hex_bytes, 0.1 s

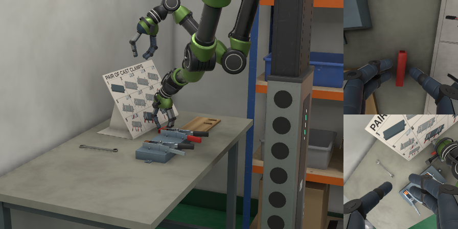R -125 381 2193, -26 97 1, 87 23 44, 27, tips 0 -23 146, 12 22 146, -12 21 146. L -38 723 2302, 0 100 0, -84 0 54, 28, tips 0 23 145, 12 -22 146, -12 -22 147. Base. Camera 1549, 0 28 96, 100 0 0

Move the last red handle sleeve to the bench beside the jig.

800800800800800800C898008008008008008008008008008027FD80E800800800C6C800800800800800800800800800800800800
